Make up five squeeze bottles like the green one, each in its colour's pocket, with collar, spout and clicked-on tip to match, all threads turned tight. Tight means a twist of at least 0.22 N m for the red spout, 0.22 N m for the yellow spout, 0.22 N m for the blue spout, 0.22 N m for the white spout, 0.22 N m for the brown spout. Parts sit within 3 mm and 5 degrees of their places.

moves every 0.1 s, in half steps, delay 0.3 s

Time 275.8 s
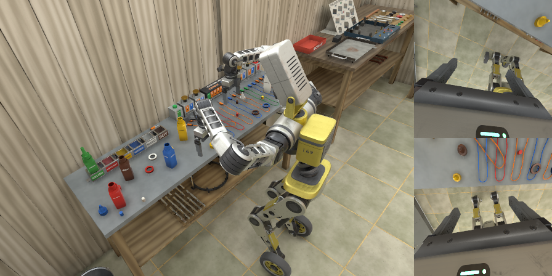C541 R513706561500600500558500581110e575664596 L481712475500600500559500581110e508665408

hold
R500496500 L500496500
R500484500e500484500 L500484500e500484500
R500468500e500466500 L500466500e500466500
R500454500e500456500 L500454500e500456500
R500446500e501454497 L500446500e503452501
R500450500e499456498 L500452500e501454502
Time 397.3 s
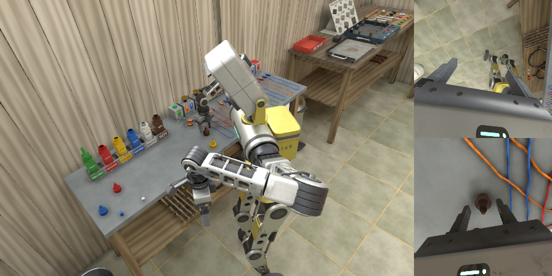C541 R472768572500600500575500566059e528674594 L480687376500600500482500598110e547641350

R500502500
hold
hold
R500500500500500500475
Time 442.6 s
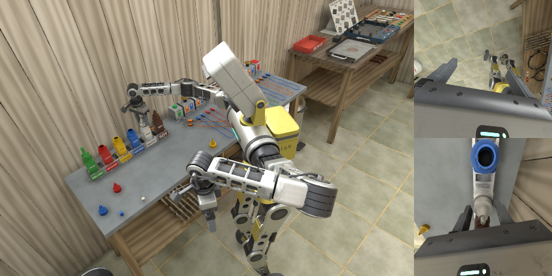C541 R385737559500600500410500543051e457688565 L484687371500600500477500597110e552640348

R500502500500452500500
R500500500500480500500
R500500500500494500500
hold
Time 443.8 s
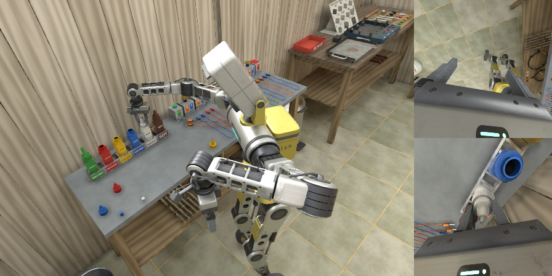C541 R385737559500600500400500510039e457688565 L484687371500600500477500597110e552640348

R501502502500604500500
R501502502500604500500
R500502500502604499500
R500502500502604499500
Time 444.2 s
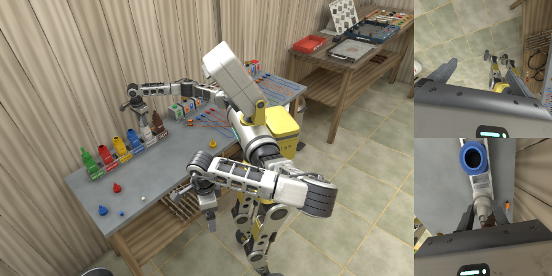C541 R385737559500600500435500576039e457688565 L484687371500600500477500597110e552640348

R501502502502604499500
R501502502502602499500
R501502502502602499500
R503502501502604499500
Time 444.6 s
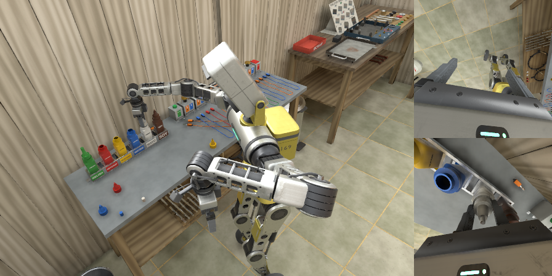C541 R385737559500600500506500600039e457688565 L484687371500600500477500597110e552640348

R502500499502604499500e500494500
R500500500500604500500
R501502502499604498500
R500500500499604498500
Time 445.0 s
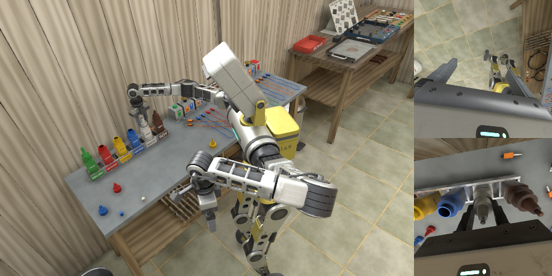C541 R385737559500600500573500568039e457690565 L484687371500600500477500597110e552640348

R502500499502602499500
R502500499502602499500
R502500499500602500500
R500500500500594500500
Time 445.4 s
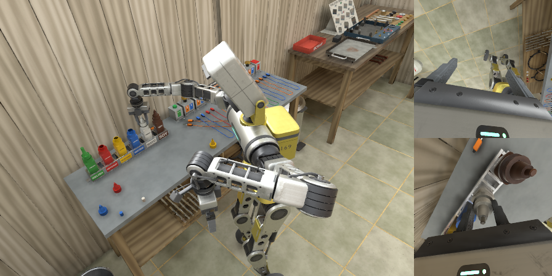C541 R385737559500600500599500489039e457690565 L484687371500600500477500597110e552640348

R500500500500578500500e497496499
R500500500499548498500
R500500500500520500511
hold
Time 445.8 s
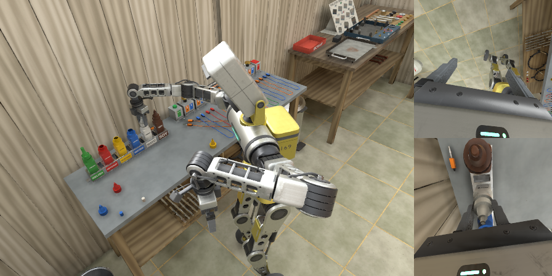C541 R385737559500600500573500432039e457691565 L484687371500600500477500597110e552640348

R500500500500494500500
R500500500499466498500
R500500500499434498500
R500500500500412500500
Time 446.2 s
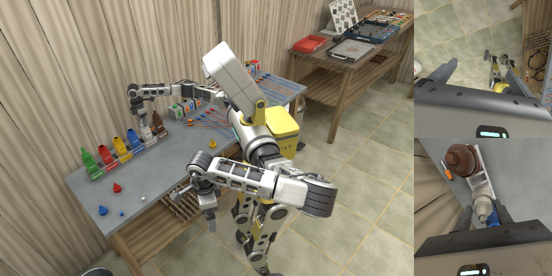C541 R385737559500600500556500417050e457690565 L484687371500600500477500597110e552640348

R500500500500402500500
R500500500500398500500
R500500500500396500500
R500500500499396498500
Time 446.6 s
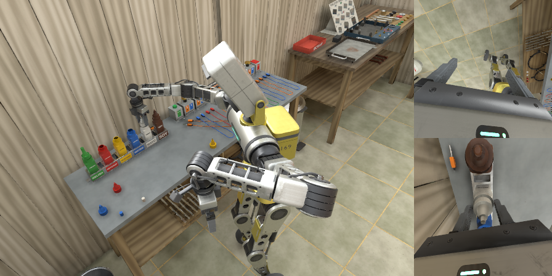C541 R385737559500600500585500448050e457690565 L484687371500600500477500597110e552640348

R500500500499396498500e500492500
R500500500500398500500
R501500502500398500500
R500500500499396498500
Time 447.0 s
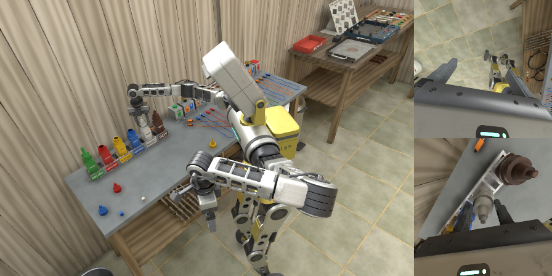C541 R385737559500600500598500521050e457690565 L484687371500600500477500597110e552640348

R500500500499396498500
R500500500500398500500
R500500500500398500500e502490504
R500500500500398500500
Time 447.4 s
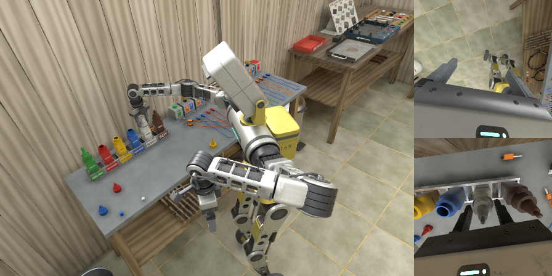C541 R385737559500600500556500583050e457689565 L484687371500600500477500597110e552640348

R500500500498398501500
R502500499499396498500
R500500500499396498500
R499500498500396500500
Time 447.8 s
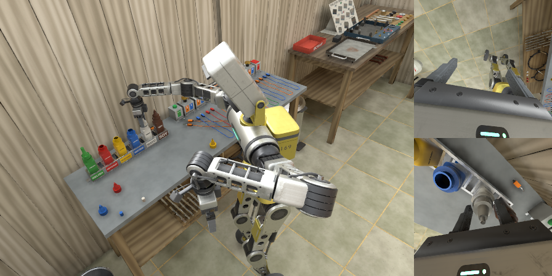C541 R385737559500600500474500597050e457688566 L484687371500600500477500597110e552640348

R499500498500398500500
R500500500500398500500
R500500500500398500500
R501500502500408500500e502490504
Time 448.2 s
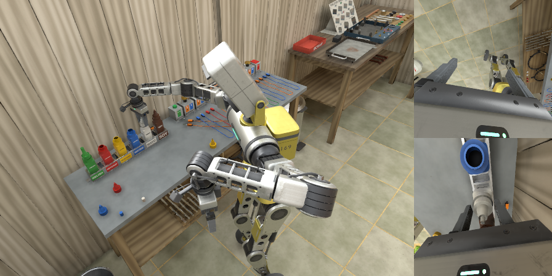C541 R385737559500600500419500559050e457688565 L484687371500600500477500597110e552640348

R500500500500422500460
R500500500500452500460
R500502500500480500460
R500502500500494500490
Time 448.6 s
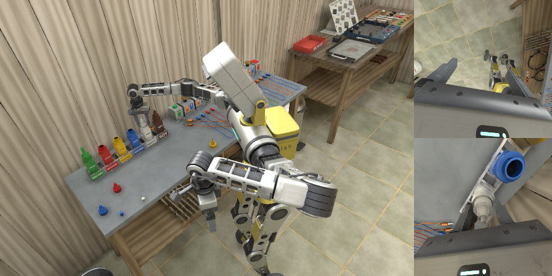C541 R385738559500600500400500491050e457688566 L484687371500600500477500597110e552640348

R500502500500498500490
R500502500500500500490
hold
hold
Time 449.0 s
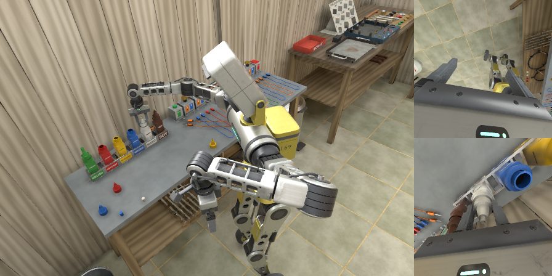C541 R385737559500600500405500468039e457687566 L484687371500600500477500597110e552640348

hold
R500502500500536500500
R500502500500572500500
R500502500500592500500
R500502500500602500500
R500502500500606500500
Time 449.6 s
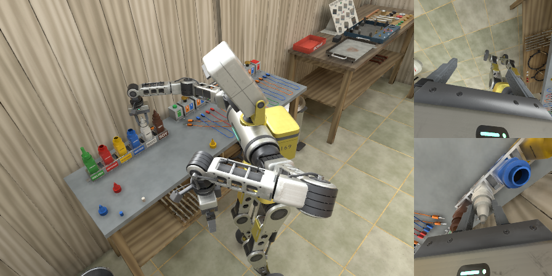C541 R385737559500600500401500485039e457687566 L484687371500600500477500597110e552640348

R500502500500606500500
R500502500500606500500e500500500
R500502500500608500500
R500502500500608500500
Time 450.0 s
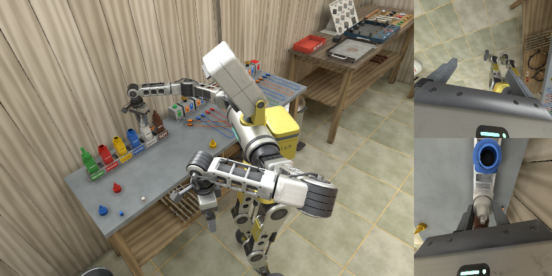C541 R385737559500600500423500564039e457688565 L484687371500600500477500597110e552640348

R500502500500606500500
R500502500502606499500
R500502500502606499500e499500498
R500502500500606500500
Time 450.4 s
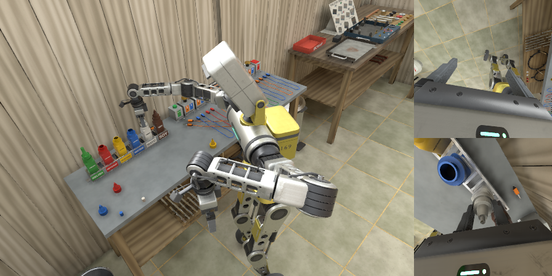C541 R385738559500600500482500598039e457689565 L484687371500600500477500597110e552640348

R501502502500606500500
R501502502502606499500
R500502500502606499500e499500498
R500502500502608499500
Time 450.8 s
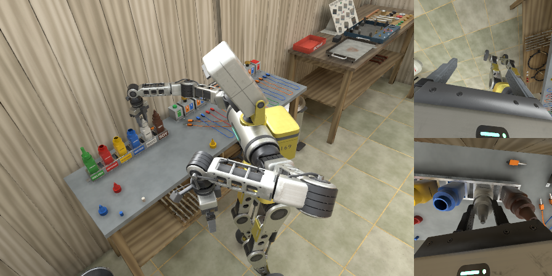C541 R385738559500600499564501577039e457689565 L484687371500600500477500597110e552640348

R501502502502606499500
R501502502502596499500
R501502502502582499500
R501502502502554499500e500496500
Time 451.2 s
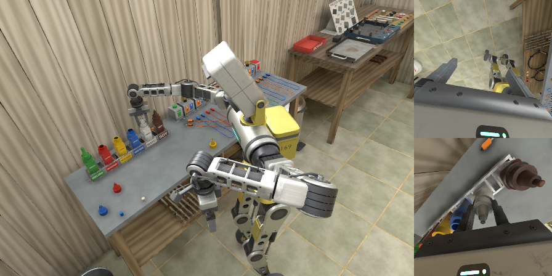C541 R385738559500600500600500508039e457690565 L484687371500600500477500597110e552640348

R503502501500530500500
R501502502499520498500
R500502500501520497500
R500502500502520499500
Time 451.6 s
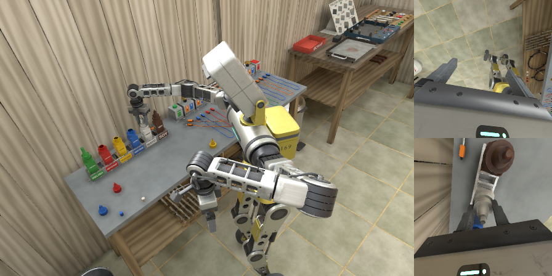C541 R385738559499600500595500468039e457690565 L484687371500600500477500597110e552640348

R502502499502520499500
R500502500499520498500
R500502500499522498500
R500502500499522498500
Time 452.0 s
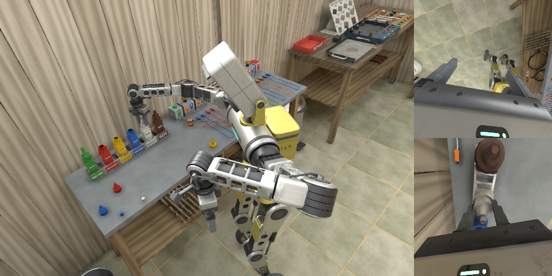C541 R385738559499600500588501452039e457690565 L484687371500600500477500597110e552640348

R500502500499524498500
R500502500500526500500
R500502500500524500500
R501502502500520500500
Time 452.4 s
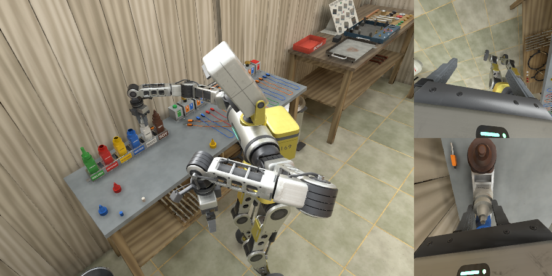C541 R385738559500600500582500443039e457690565 L484687371500600500477500597110e552640348

R501502502500514500500
R500502500500510500500
R500502500500510500500
R500502500500510500500
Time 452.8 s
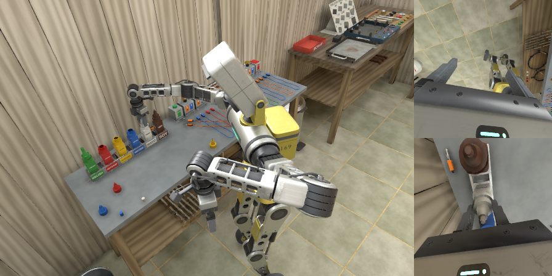C541 R385738559500600500573500432039e457691565 L484687371500600500477500597110e552640348

R500502500500510500500
R500502500500514500500
R500502500500520500500
R500502500502522499500
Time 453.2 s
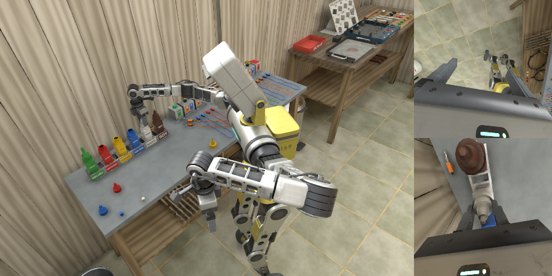C541 R385738559500600500569500428039e457691565 L484687371500600500477500597110e552640348

R500502500502520499500
R500500500498494501500
R500500500498488501500
hold
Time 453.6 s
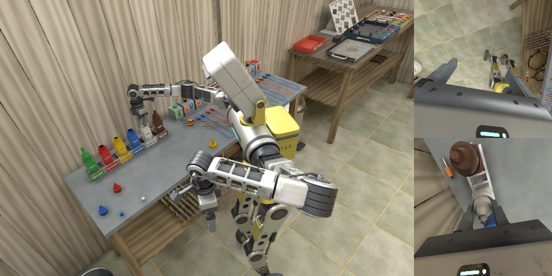C541 R385738559500600500561500421039e457691565 L484687371500600500477500597110e552640348

hold
R497500499
R497500499500504500500
R499500498500514500500
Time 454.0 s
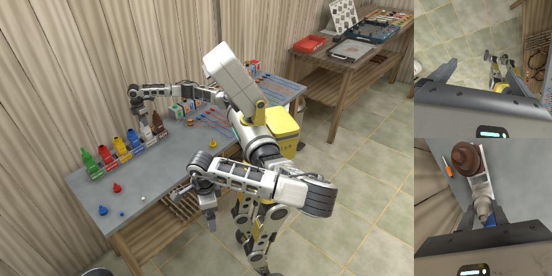C541 R385738559500600500564500423039e457691565 L484687371500600500477500597110e552640348

R500500500501522502500
R500500500499524503500
R500500500498524501500
R500500500500498500500
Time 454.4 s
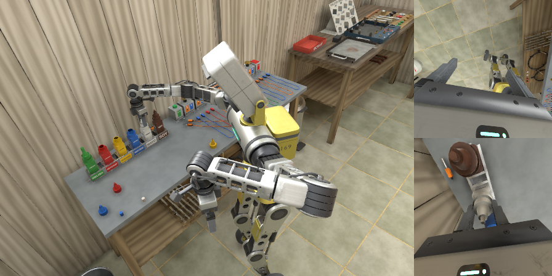C541 R385738559500600500559500419039e457691565 L484687371500600500477500597110e552640348

hold
hold
hold
hold
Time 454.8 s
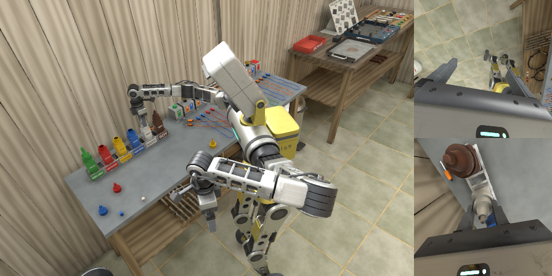C541 R385738559499600500556500417039e457691565 L484687371500600500477500597110e552640348

R500500500500500500512
hold
hold
hold
R500484500
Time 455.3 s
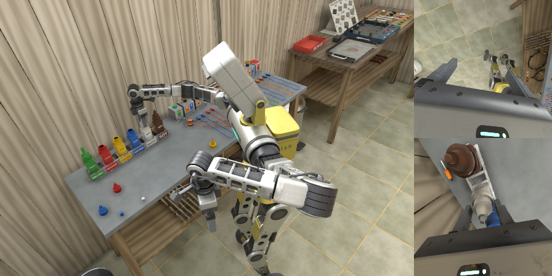C541 R385738559499600500556500417051e457691565 L484687371500600500477500597110e552640348

R500464500
R500434500
R504416498502496499500
R516416491501472497500
R530432484499446498500
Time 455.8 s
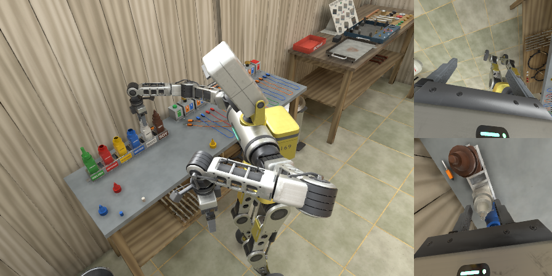C541 R385734559499600500556500417051e457690565 L484687371500600500477500597110e552640348

R543464479500432500500
R553494476500428500500
R555514475499428498500e540508540
R554520473499430498500e538500536
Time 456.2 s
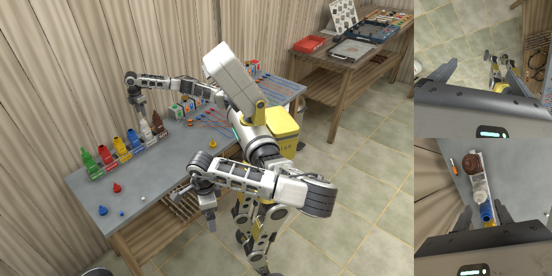C541 R389716557500600500576500435051e459685567 L484687371500600500477500597110e552640348

R552522474499430498500
R552524474499430498500
R553528476499430498500
R551528477499434498500
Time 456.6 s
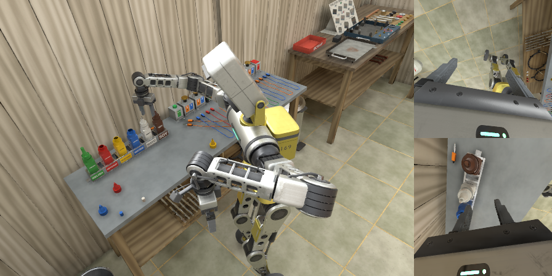C541 R400718552500600501597501477051e465685574 L484687371500600500477500597110e552640348

R545530478499444498500
R533532482499456498500
R519528489499474498500
R510522497
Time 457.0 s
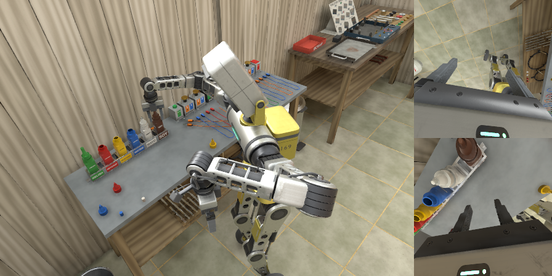C541 R411724547500600501596500528051e473686579 L484687371500600500477500597110e552640348

R504512500500498500500
hold
R500500500
hold
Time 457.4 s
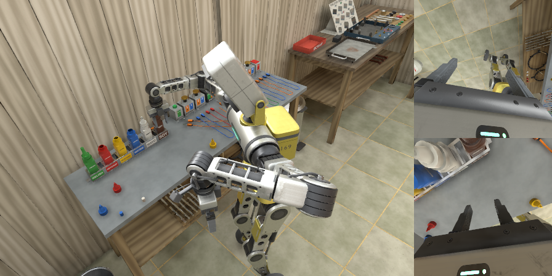C541 R416730544500600500588500548051e476687581 L484687371500600500477500597110e552640348

B499500500
B491500496
B476500489
B461501481
B451501477
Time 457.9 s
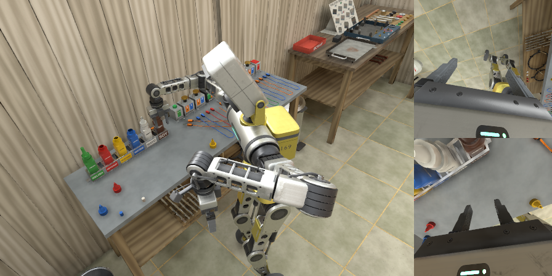C541 R417731545501600501588499548051e478687582 L484688372500600500477500597110e553640349

B448501476
R500500500 B453501478
B465501483
R496502497 B482500491
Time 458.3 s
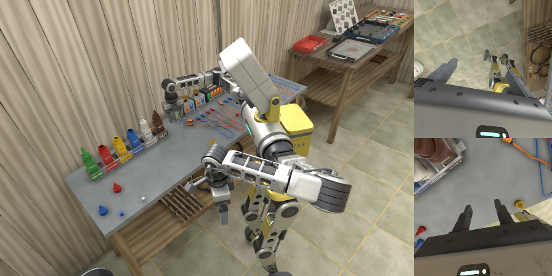C541 R442730556500600500591500542051e504687590 L498687379500600500483500599110e564640352

hold
hold
hold
hold
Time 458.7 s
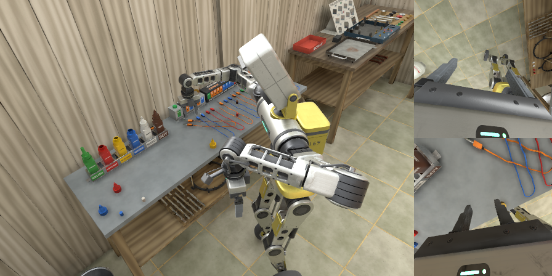C541 R455730562500600500592500539051e518687593 L505687383499600500486500599110e570640353

hold
hold
R502498499500500500507
R509490495
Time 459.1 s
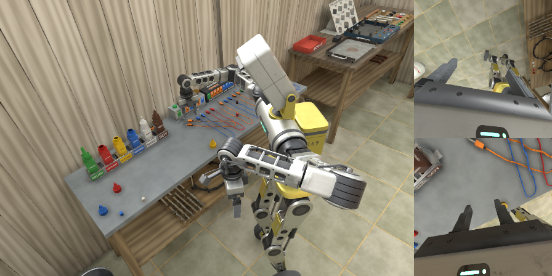C541 R454730561500600500592500539051e517687593 L504687383500600500486500599110e569640353

R521486488500496500500
R545508473500476500500
R565538460500454500500
R573558455500438500500
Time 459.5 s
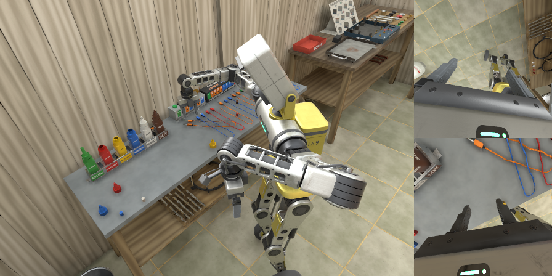C541 R455729561500600500592500540058e518687593 L504687383500600500486500599110e569640353

R572566456497430499500
R568570458497428499500
R563570461499432498500
R552562469500444500500
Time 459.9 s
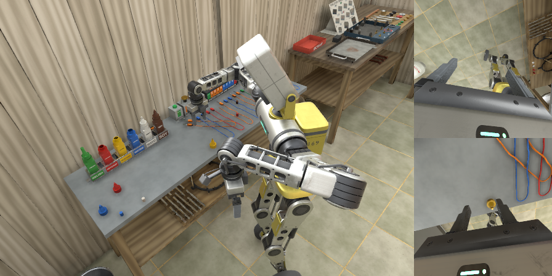C541 R468738552500600501572500570058e525685596 L504687383500600500486500599110e569640353

R538554477500460500500
R522540486500478500500
R511526492
R504512498500498500500
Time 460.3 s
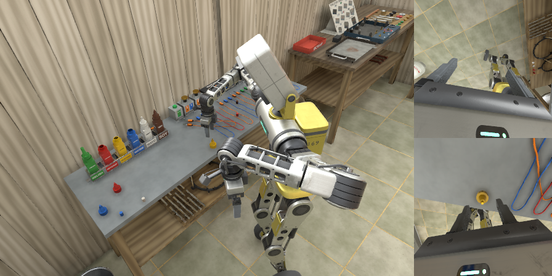C541 R481752545500600500533500594058e529685597 L504687383500600500486500599110e569640353

R500504500
hold
hold
hold
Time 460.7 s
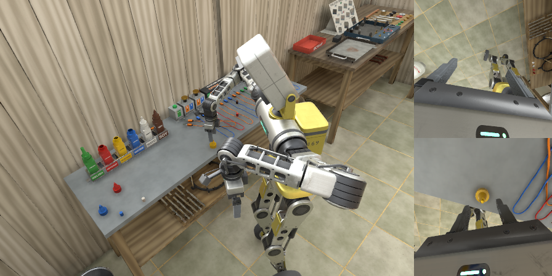C541 R483757543500600500526500596058e529687597 L504687383500600500486500599110e569640353

hold
hold
R498500501
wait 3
R497512499
R496526500
R497542499499500498500
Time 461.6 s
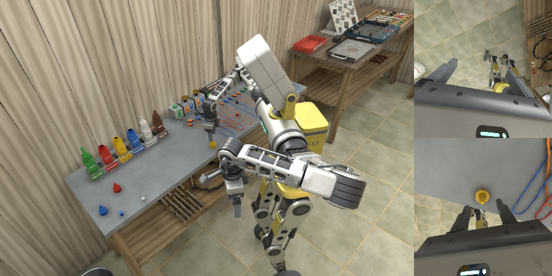C541 R483757543500600500527500596058e529687597 L504687383500600500486500599110e569640353

R497554499
R497556499
R500548500
R500534500
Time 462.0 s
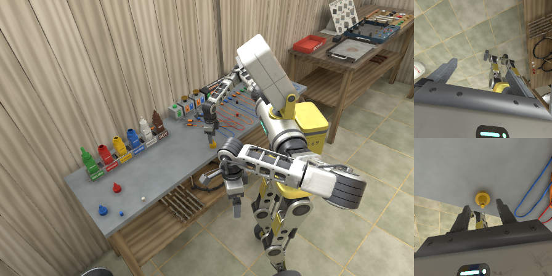C541 R482764543500600500527500596058e526690596 L504687383500600500486500599110e569640353

R500520500
R500510500
hold
R500500500
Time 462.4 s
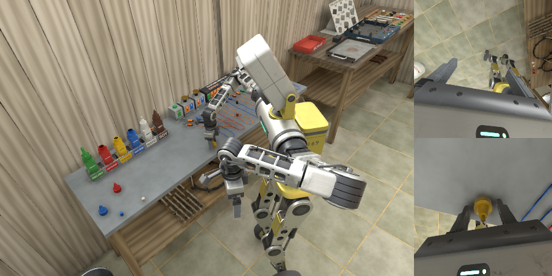C541 R482772543500600500527500596058e525692595 L504687383500600500486500599110e569640353

R500498500500500500475
hold
hold
hold
